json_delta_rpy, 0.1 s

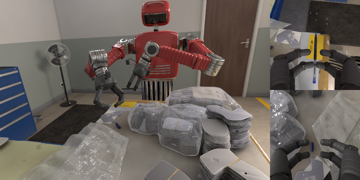R 708 -118 93, 43 36 -82, 64 -77 0, 26, tips 18 -21 131, 18 21 130, -18 21 130, -18 -21 131. L 471 -97 100, 3 -49 -87, -100 -7 0, 21, tips 18 19 131, 18 -18 131, -18 -9 130, -18 10 130. Camera 1278 123 382, -92 -23 -33, -22 97 -6

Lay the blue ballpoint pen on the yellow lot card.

{"right": {"position": {"x": -5.0, "y": -16.4, "z": 13.7}, "rotation": {"roll": 0.1, "pitch": -0.1, "yaw": -1.1}}, "left": {"position": {"x": -0.9, "y": -9.2, "z": -11.7}, "rotation": {"roll": 0.8, "pitch": -0.3, "yaw": -0.8}}}
